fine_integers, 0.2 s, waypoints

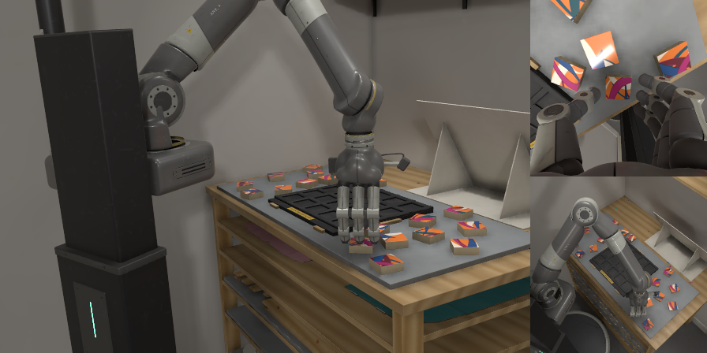R 256 -404 64, -2 -1 -100, -91 -42 2, 61, tips 0 -43 176, 30 41 178, 0 41 178, -30 41 178. Base. Camera -777 -997 482, 75 62 -24, 62 -78 -6
25613,-40405,6362,26258,-16844,-174,6125,0,-4331,17571,3034,4124,17791,0,4125,17791,-3034,4124,17791,0,0,0

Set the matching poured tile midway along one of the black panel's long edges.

25597,-40418,5801,26429,-16566,-182,6195,0,-4374,17577,3034,4158,17796,0,4158,17796,-3034,4158,17796,61,0,-9
